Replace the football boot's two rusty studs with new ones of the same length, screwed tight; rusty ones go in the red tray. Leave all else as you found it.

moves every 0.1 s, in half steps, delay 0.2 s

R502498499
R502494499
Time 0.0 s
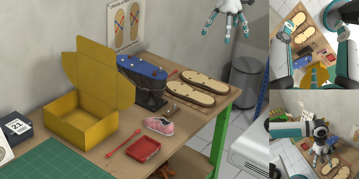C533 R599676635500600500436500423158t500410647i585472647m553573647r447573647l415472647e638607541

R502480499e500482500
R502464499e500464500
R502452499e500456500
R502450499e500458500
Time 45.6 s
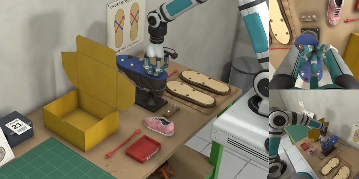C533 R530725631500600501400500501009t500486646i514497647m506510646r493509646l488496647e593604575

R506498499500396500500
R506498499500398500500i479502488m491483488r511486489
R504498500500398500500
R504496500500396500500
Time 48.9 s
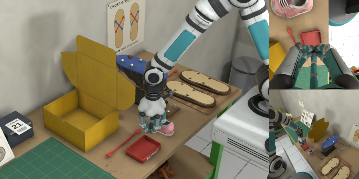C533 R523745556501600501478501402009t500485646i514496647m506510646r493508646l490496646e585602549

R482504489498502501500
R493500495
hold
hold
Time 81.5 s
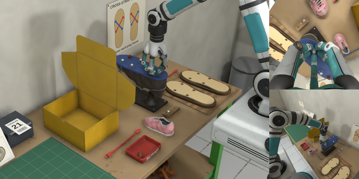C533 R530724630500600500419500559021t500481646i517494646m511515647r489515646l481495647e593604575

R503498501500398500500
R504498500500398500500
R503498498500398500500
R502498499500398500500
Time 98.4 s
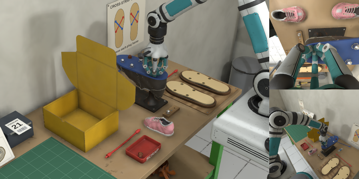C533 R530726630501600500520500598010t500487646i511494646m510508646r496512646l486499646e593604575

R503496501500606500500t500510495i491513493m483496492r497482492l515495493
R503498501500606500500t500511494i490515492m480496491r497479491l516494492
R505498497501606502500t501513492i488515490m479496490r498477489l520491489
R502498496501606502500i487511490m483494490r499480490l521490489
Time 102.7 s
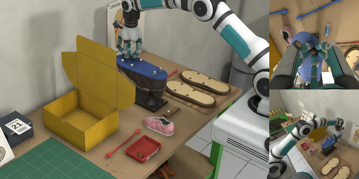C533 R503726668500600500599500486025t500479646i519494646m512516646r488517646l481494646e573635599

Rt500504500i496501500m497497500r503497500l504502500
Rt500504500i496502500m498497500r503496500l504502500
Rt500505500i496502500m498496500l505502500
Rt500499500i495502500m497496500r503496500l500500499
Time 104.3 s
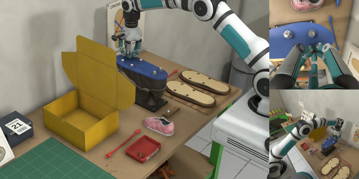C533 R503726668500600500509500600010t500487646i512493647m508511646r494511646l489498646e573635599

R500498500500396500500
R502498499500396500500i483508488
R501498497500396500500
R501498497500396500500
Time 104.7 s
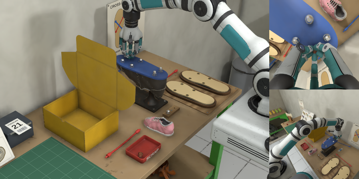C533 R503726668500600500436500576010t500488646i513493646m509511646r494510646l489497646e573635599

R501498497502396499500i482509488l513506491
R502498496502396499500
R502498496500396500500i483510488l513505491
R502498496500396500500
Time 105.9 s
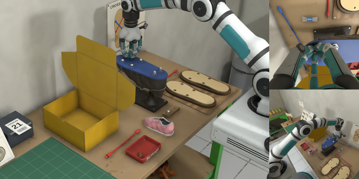C533 R503726668500600500494500400010t500488646i513495646m508511646r493510646l489497646e573635599

R506498499500428500500t500511494i483512488m492482488
R506498499500470500500
hold
Rm493481488l512505493
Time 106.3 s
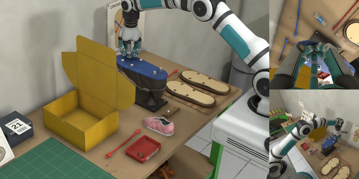C533 R503726668500600500553500415010t500488646i513495646m508511646r493510646l489496646e573635599

Rt500510494i483509489m492484489r509489491l511505493
R505496502t500504498i493505496m497492496r504495497l505502498
R504494500t500499500i500501500m500500501r500501500l500500499
R504492500i501500500m501500500l499500500
Rm501500499r500501499
Rt500500499i501500499m501500499l500500499
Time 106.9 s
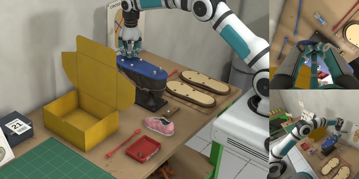C533 R503725668500600500554500416013t500486647i515494647m508513647r492511646l488496646e573635599

R503498501501502502500t500499499i502500499m501501499r499501499l499500499
R503498501501532502500t500497500i503499500m502503500r498503500l497499499
R504498500500574500500t500497500
R502498499500598500500i501500500l497499500
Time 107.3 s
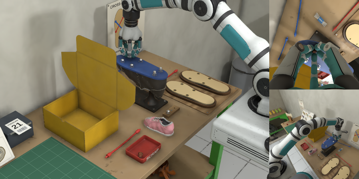C533 R503725668500600500551500414015t500485646i516494646m509513646r492512645l486496646e573635599

R502498499500604500500t500499500r499501501l498499501
R502498499500604500500t500499500i500501500r499501501l498499501
R503498501500604500500
R502498499500602500500
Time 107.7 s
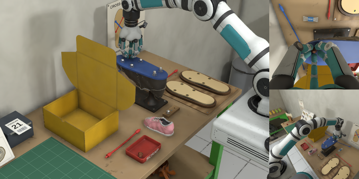C533 R503725668500600500480500402021t500482646i517494646m511515646r490515646l483495646e573635599

R503500498500602500500
R503498498500604500500
R503498501500604500500
R503498501500604500500
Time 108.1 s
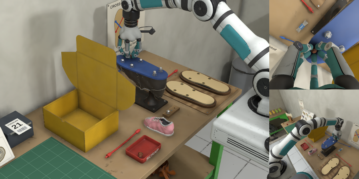C533 R503725668500600500416501445021t500481646i518494647m511516646r490515646l482494646e573635599

R502498499500604500500
R502498499501604502500
R503498498501604502500
R504498500498604501500
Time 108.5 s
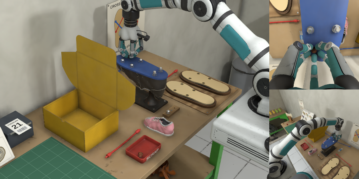C533 R503725668501600500402501521021t500481646i518494647m511516646r490515646l482494646e573635599

R503498501498602501500
R503498501500602500500
R502498499500604500500
R502498499500604500500
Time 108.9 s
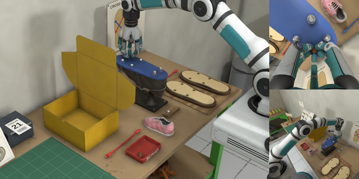C533 R503725668500600500446500584021t500481646i518494647m511516646r490515646l482494646e573635599

R502498499500604500500
R502496499501604502500
R503498498501604502500
R504498500500602500500
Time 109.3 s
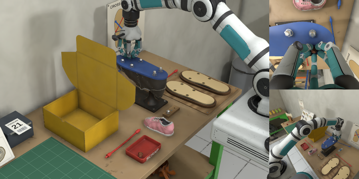C533 R503725668500600500523500597021t500481646i518494647m511516646r490515646l482494646e573636599

R503500501500602500500
R502500499500604500500
R503500498500604500500
R503500498500604500500
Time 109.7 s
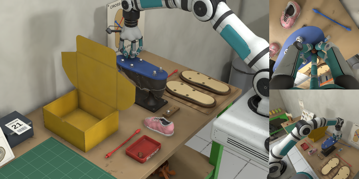C533 R503725668500600500585500552021t500481646i518494647m511516646r490515646l482494646e573635599

R503500501500584500500
R503500501500542500500
R502498499
hold
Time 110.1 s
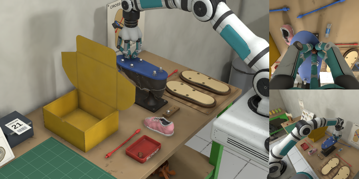C533 R503726668500600500599500488021t500481646i518494647m511516646r490515646l482494646e573635599

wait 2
R503498501i499501500m500499500r500499500l501500500
R503500501t500504500i496502500m498496500r502496500l504502500
Ri495502500r503496500
Rt500504500i495501500m497496500r503496500l504502500
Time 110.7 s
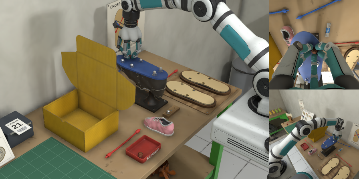C533 R503726668500600500599500487021t500481646i517495647m511515646r489515647l483494646e573635599

Rt500504500i495501500m497496500r503496500l505501500
R502498499501494502500t500499500i500500499m497496500r500500499l501500500
R502500499500456500500t500503498i494502497m497496497r504495497l505501497
R503500501500416500500t500508495i487504492m493491492r508489492l512504492
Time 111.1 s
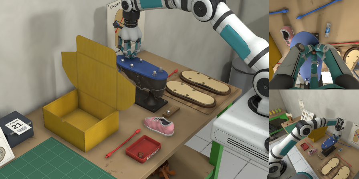C533 R503725668500600500599500487013t500485647i514496648m509512647r491512648l486496648e573636599

R502500499500400500500t500513493i481505489m491486489r512485489l517507489
R502498499500398500500i481505488m491485489r512485488l517507488
R502498499500396500500r512486489l517507489
R503498501500396500500
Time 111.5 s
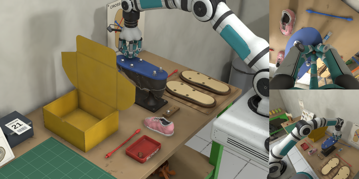C533 R503726668500600500588500547010t500487646i513497646m507511646r492510646l487495646e573635599

R503498501500396500500i482504489l516507490
R503498501500396500500m492485490
R503498501500396500500
R503498501500396500500
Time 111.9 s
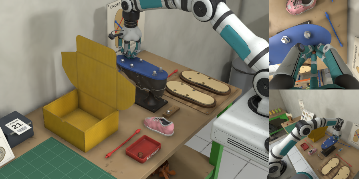C533 R503726668500600500528500596010t500487646i513497646m507511646r492510646l488496646e573635599

R503498501500396500500
R503498501500396500500
R503498501500398500500
R503498501500398500500
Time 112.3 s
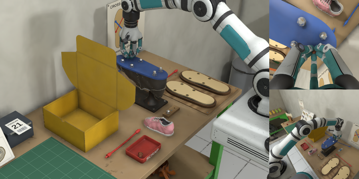C533 R503726668500600500451500587010t500486646i513497646m507511646r492510646l488496646e573635599

R503498501500396500500i481503488m493485490r512487489l515508489
R503498501500396500500
R503498501500396500500
R503498501500396500500
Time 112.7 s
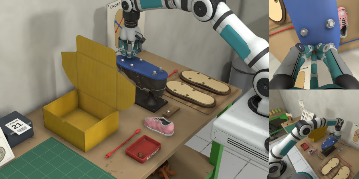C533 R503726668500600500404500527010t500486646i513496647m508510646r493510646l488496646e573635599

R503498501500396500500
R502498499500396500500r509486490l515506491
R502498499501396502500
R503498501501396502500i481505488m490486490l515504491
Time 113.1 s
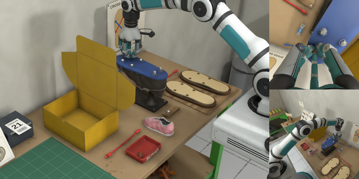C533 R503726668500600500413500450010t500486646i513495647m509510646r494511646l488497645e573636599

R503498501502396499500
R503498501502398499500
R503498501500398500500
R503498501498396501500
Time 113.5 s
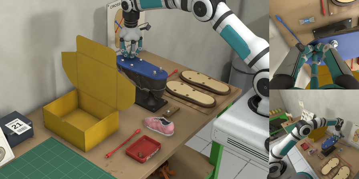C533 R503726668501600500475500403010t500486646i513495647m509510646r494511646l488497646e573635599

R503498501500396500500
R503498501501428502500i481506488r508485490l516503490
R503498501501470502500
hold
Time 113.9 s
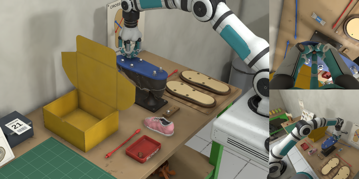C533 R503726668500600500548500412010t500486646i513496647m509510646r494511646l488497646e573636599

hold
R503496501t500508496i487504493m494490494r506490494l510502494
R503492501t500502499i497501499m498498499r501498499l503501499
Rt500499500i501500500m500501500r500501500l499500500
hold
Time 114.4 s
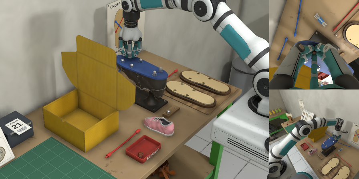C533 R503726668500600500554500416011t500486646i513496647m509510646r493511646l488497646e573635599

Rt500499499m501500499r500500499
R502496499500508500500i501499499m501500499r500500499l500499499
R502498499500544500500t500497500i503499499m502501499r499501499l498499499
R503498498500584500500t500498500r498501499
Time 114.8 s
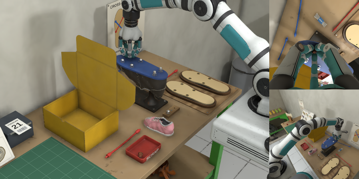C533 R503725668500600500554500416015t500485646i515496647m509513647r492513647l486496647e573635599

R503498498498600501500i502499500l498499500
R502498499498604501500m500501500r498501500
R503500501500604500500t500499501m500501501r499502501l498499501
R502500499500604500500m500502501
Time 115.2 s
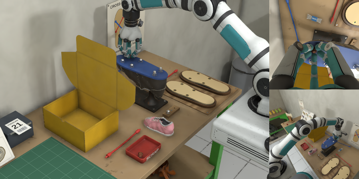C533 R503725668500600500504500400018t500483646i517495646m511513646r491514646l484495646e573635599

R503498498500604500500t500499501r499501501
R503498498500602500500
R502498499500602500500
R503498501500604500500
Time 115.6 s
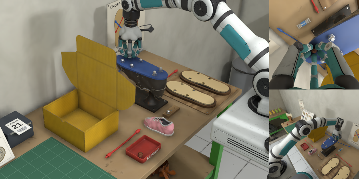C533 R503725668500600500431500427021t500482647i517495646m511515647r490515647l483495646e573635599

R503498501500604500500
R503498501500604500500
R502498499500604500500
R503498498500604500500
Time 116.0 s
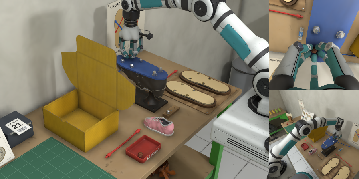C533 R503725668500600500400500498021t500481647i517495646m511515647r489515647l482495646e573635599

R503498498501604502500
R503496501501602502500
R503496501498602501500
R502500499498604501500
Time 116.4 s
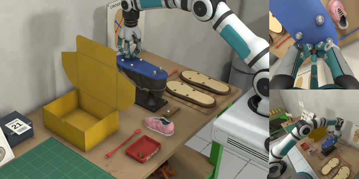C533 R503725668500600500428500570021t500481647i517495646m511515647r489515647l482495646e573635599

R502500499500604500500
R503498498500604500500
R504496500500604500500
R503498501500604500500
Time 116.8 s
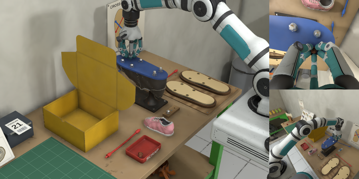C533 R503725668500600500499500600021t500481647i517495646m511515647r489515647l482495646e573635599

R502500499500604500500
R502500499501602502500
R502498499501602502500
R503498498500604500500
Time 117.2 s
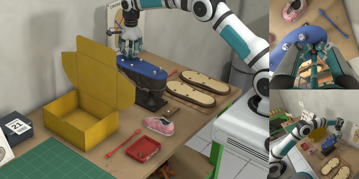C533 R503725668500600499571500571021t500481647i517495646m511515647r489515647l482495646e573636599

R504500500500602500500
R503500501500572500500
R502498499500530500500
hold
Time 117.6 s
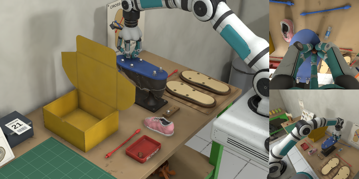C533 R503725668500600500600500500021t500481647i517495646m511515647r489515647l482495646e573635599

R502498499
Rt500501500m500499500r501499500
R503500501500500500500t500504500i497501501m498497500r503496500l504501500
Rt500505500i496501501m497496500r503495500
Rt500505500i495501500m497496500r503495500l505501500
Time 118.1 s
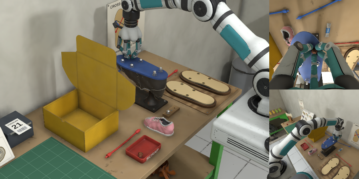C533 R503725668500600500599500487021t500482647i517495646m511515647r489515647l482495646e573635599

Rt500505500i494502500m497496500r501499500l505501500
Rt500500499i494502499m497495499l500500499
R503500498500498500500t500505497i495502497m496495497r504494496l506502497
R503500498500468500500t500509494i489503492m493490492r509487491l513504492
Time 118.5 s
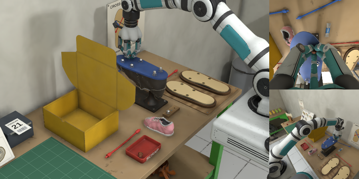C533 R503725668500600500599500487013t500486648i514496647m509512647r491512648l485495648e573635599

R502500499500426500500t500514492i483506488m489486488r512483487l519506488
R502498499500404500500t500513493i485505490m491488490r511486490l516505490
R502498499500398500500t500513493i484505490m491487490r511485489l517505489
R503498498500396500500t500514493i483504489m490486490l518505489
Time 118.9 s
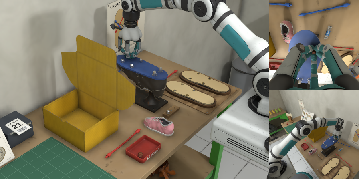C533 R503726668500600500599500514010t500486647i512496646m507510646r492511647l486496646e573636599

R504498500500396500500
R503498501500396500500m490486489
R503498501500396500500
R504498500500396500500
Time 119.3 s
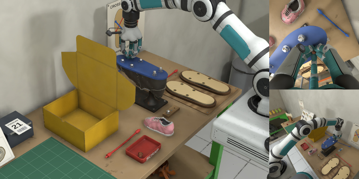C533 R503726668500600500560500580010t500487647i512497646m507510646r492511647l487496646e573635599

R504498500500396500500
R503498501500396500500
R503498501500396500500
R503498501500396500500
